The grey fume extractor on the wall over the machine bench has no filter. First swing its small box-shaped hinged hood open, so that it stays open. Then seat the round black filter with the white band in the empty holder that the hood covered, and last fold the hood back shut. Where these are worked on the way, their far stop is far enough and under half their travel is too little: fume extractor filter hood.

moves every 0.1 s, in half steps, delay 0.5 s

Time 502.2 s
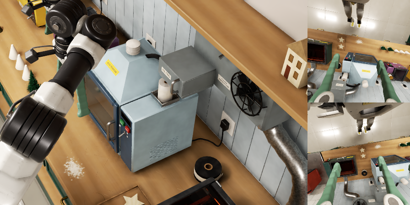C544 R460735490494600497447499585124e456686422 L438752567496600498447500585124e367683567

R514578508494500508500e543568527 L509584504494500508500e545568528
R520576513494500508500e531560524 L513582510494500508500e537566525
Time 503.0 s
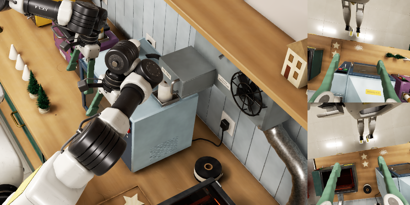C544 R476774501476596485447500585124e480718437 L450796575478597486447500585124e392715583

L507508505500500500460
R511514520499512513500e529526508 L515526506495512496460
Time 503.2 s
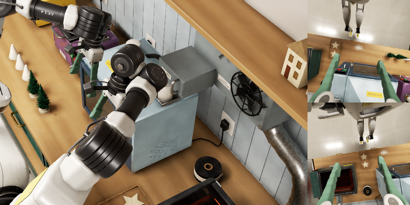C544 R476775501476596485447500585124e480719436 L451796575478596486447500585124e392716582

R516524544501528529500e559558519 L523550508490528487460e495526561
R533540571502542540500e574580530 L541570505486540477460e487540590
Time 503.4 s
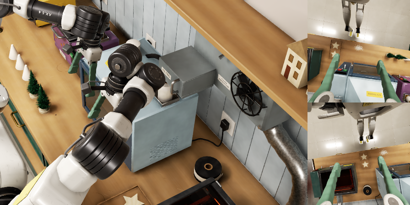C544 R475774500476596486447499585124e480719436 L449795574478597486447500585124e392716582

R552550590502550545500e574590536 L557572499483546464460e482554608
R572556596501554542500e567596536 L559558489485548454460e474560611
